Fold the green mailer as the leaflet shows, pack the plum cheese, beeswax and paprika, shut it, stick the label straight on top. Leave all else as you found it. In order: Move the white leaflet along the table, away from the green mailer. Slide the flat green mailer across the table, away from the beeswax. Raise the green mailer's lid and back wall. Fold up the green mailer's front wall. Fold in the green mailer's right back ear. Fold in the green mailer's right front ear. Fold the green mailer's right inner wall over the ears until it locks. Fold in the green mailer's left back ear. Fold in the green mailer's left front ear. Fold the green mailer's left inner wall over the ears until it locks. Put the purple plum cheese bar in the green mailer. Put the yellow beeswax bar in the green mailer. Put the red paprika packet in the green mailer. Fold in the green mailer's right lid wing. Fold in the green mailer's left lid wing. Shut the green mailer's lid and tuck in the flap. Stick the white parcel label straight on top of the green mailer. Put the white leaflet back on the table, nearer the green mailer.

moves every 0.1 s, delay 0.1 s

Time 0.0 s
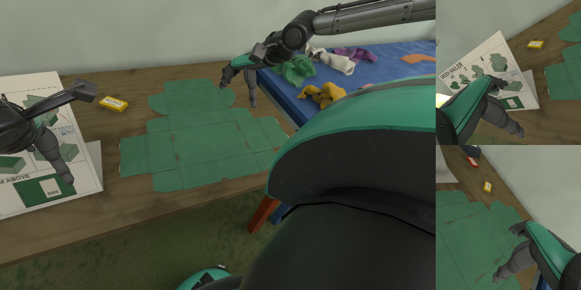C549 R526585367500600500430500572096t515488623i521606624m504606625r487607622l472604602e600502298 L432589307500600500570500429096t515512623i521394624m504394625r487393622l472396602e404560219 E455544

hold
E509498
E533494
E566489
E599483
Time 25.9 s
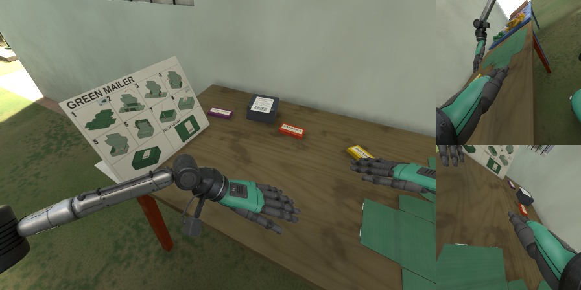C543 R611619321493599512447487584028t555604575i527641600m505653602r482645597l461620589e629548219 L523621306521598499402521505030t556396574i527357597m504346602r482355597l460377585e409582280 E508535

Rl499504495 B489449483
Lt499500500 B489448482
B488446482
Lt498499500 B488446482
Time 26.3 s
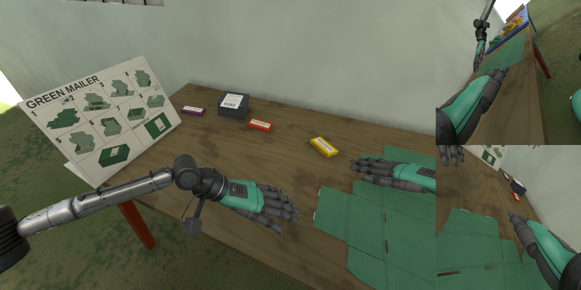C543 R610619321493599512447486584028t555604575i527641600m505653602r482645597l461620589e628548219 L522621306521598499402521505030t556396574i527357597m504346602r482355597l460377585e408582280 E508535

Lt501500500 B488445482
Lt501500500 B488446482
Lt501500500 B488447482
B488448482
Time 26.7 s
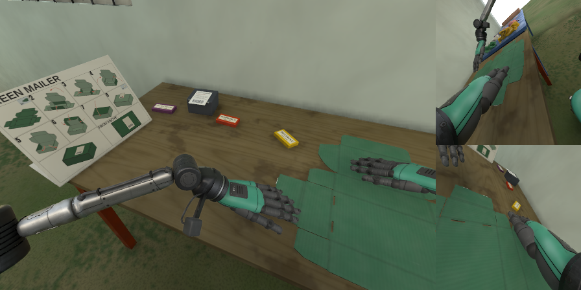C543 R610619321493599512447486584028t555604575i527641600m505653602r482645597l460620588e628548219 L522621306521598499402521505030t557396574i527357597m504346602r482355597l460377585e408582280 E508535

Lt499500500 B489450483
Lt501500500 B489453484
Lt499500500 B490456485
B491460487
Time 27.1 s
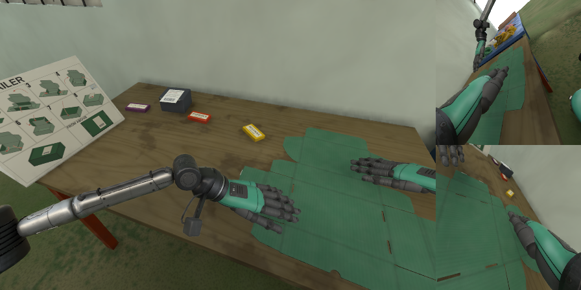C543 R610619321493599512448486584028t555604575i527641600m505653602r482645597l460620588e628548219 L522621306521598499402521505030t556396574i527357597m504346602r482355597l460377585e408582280 E508535

Lt499500500 B493464488
L499500500 B493469489
B494473491
B495478493
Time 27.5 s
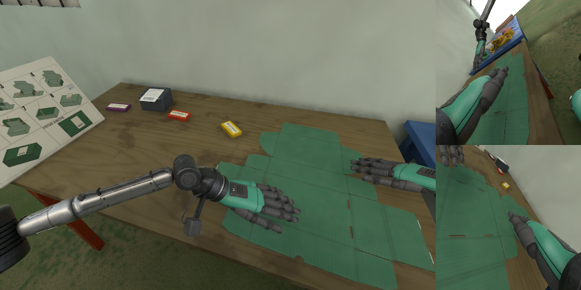C543 R610619321493599512448486584028t555604575i527641600m505653602r482645597l460620588e629548218 L522621306521598499402521505030t555396574i527357597m504346602r482355597l460377585e409582280 E508535

B497484495
B498490496
B499495498
hold
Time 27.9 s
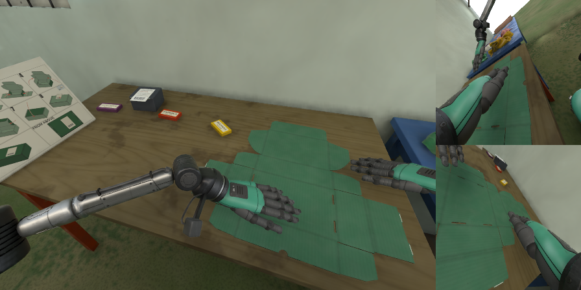C543 R610619321493599512448486584028t555604575i527641600m505653602r482645597l460620588e630548218 L522621306521598499402521505030t555396574i527357597m504346602r482355597l460377585e411582280 E508535

hold
hold
hold
hold
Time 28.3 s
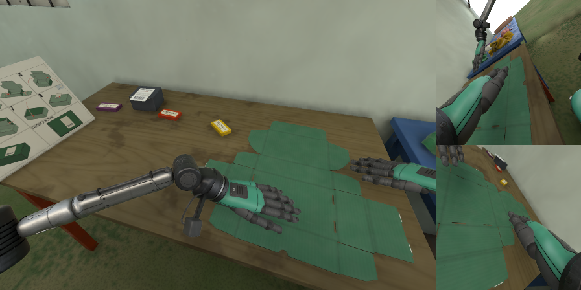C543 R610619321493599512447486584028t555604575i527641600m505653602r482645597l460620588e631548218 L523621306521598499402521505030t555396574i527357597m504346602r482355597l460377585e411582280 E508535

E489505
E471514
E457521
E461519
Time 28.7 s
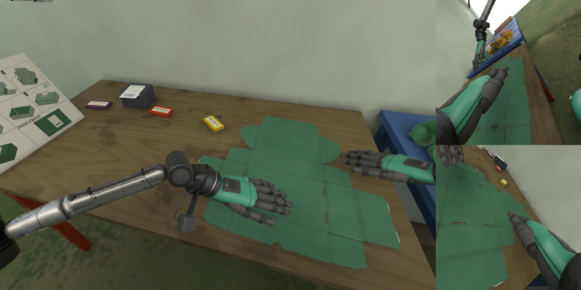C544 R604618328492599511442486581028t555604575i527641600m505653602r482645597l460620588e631547226 L518620307521598500402521499030t555396574i527357597m504346602r482355597l460377585e408581274 E504537

hold
hold
hold
hold
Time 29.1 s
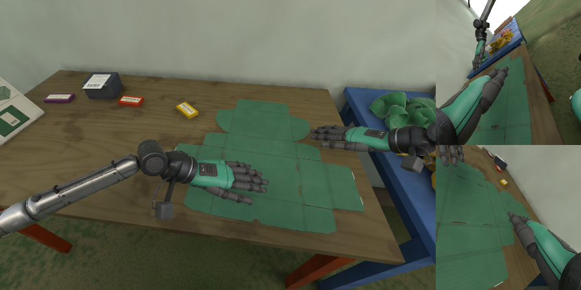C548 R593617339491599510434486574028t555604575i527641600m505653602r482645597l460620588e630546240 L509619309521598502403521488030t555396574i527357597m504346602r482355597l460377585e404580264 E498540

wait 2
R500502500 L500502500
R502512500 L502511500
R503522500 L503522500
R503527501 L504527500
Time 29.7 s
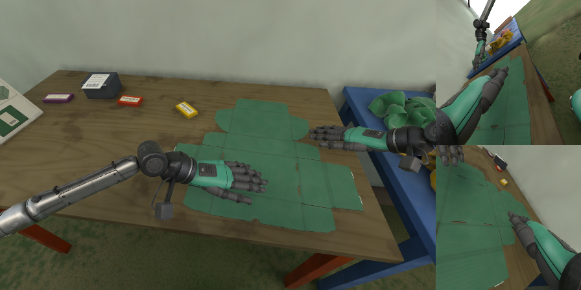C548 R593619339491599510434486574028t555604575i527641600m505653602r482645597l460620588e630547241 L509621309521598502403521488030t555396574i527357597m504346602r482355597l460377585e404581263 E498540

R503526501 L503526500
R502523501 L502523500
R501520500 L501520500
R500518500 L500518500
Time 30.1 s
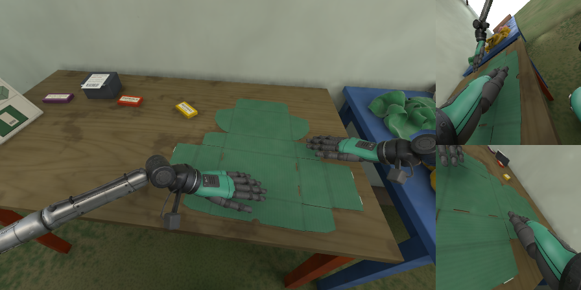C548 R594630339491599510434486574028t555604575i527641600m505653602r482645597l460620588e629553243 L510631309521598502403521488030t555396574i527357597m504346602r482355597l460377585e407585262 E498540

R501517500 L500517500
R500516500 L501516499
R500514500 L500514499
R499512499 L500512500
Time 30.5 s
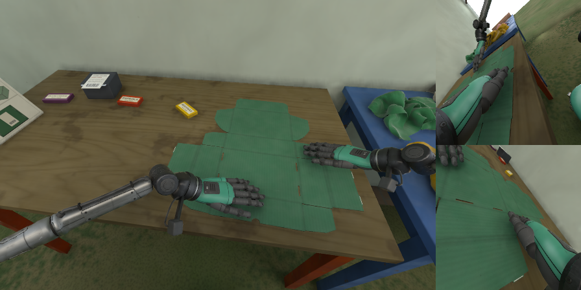C548 R594637339491599510434486574028t555604575i527641600m505653602r482645597l460620588e627557244 L511639309521598502403521488030t555396574i527357597m504346602r482355597l460377585e408587261 E498540

R500511499m500501499 L499512500500500501500m500503503
Ri500502497 Lm499504504
R500507500i500501498m500499500 Li500502502m500504504
Ri500501498m500499501 Li501503503m500505505
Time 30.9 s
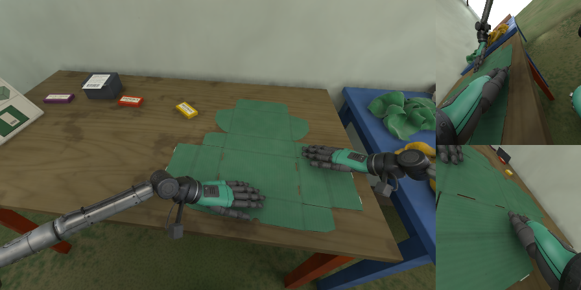C547 R595640340490599512434484574031t555604575i526643597m504656599r482645597l460620588e627559245 L511642310523597503404524488032t555396574i526355594m504343598r482353595l460377585e409588260 E498540

Rm500498502r500499501 L499506500i501503504m500504505r501502503
R500505499i500500498m500496504r500499502 L499506499499500504500i501503503m500504504
R497505495i500497502m499495505 L496506495i500503504r501503504
R493505490i501500498 L494505490i500504505m500504505r501504505
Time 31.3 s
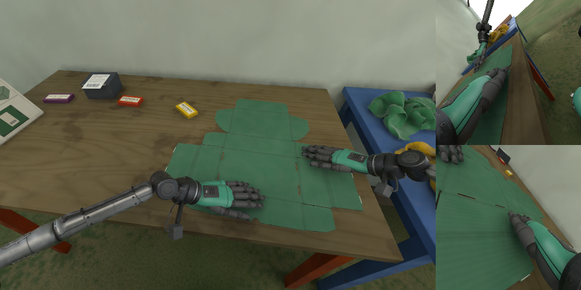C547 R594640340490599513434484573031t555604575i526644597m504656598r482645597l460621588e627559245 L511642310524597504404524488032t555396574i527355594m504343597r482353595l460377585e409588260 E498540

R490505486i502500497r501499501 L491505486i501504505m500505507
R489505483i503501496m502497504r501498502 L489506483i502505506
R488504481i503499498 L487506480m501506507r502505506
R487504480i502499499r502498502 L486506479i502506507m502508509
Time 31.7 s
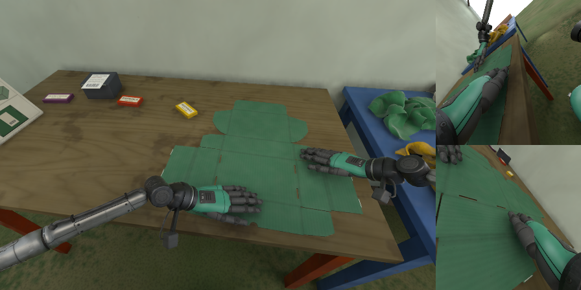C548 R591641336490599513435484574031t555604575i526644595m502656598r481646596l460621588e628557242 L508642305524597504404524487033t555396574i526354594m503343597r481353595l460377585e405587256 E498540

R485504478i500499502m504495506r502497503 L486506477m502508510r502505506
R485504477i499498504m504494507 L485506476i502506507m503508509r503505506
R484503476i499499503m505494508r502497504 L484507475m503509510r503505506
R484504476m505494508 L484507475m503509510
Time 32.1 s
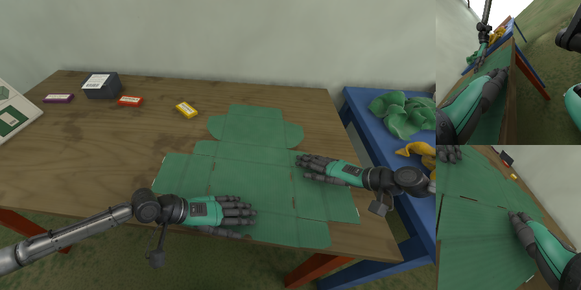C548 R585641328490599513435484574031t555604575i527644595m502656598r482646596l460621588e630552239 L503642297524597504404524487031t555396574i526356596m503344599r482354597l460377585e399585250 E498540

R484504476i500499502m505492509r502497504 L484507475i502505505m504510511r502505505
R485504476m505491511r502497504 L483507475r502505505
R485505477497498499500i500499503m505490511 L483507476m504510511
R486505477m505491510l500499501 L484508476i501505505r501504504
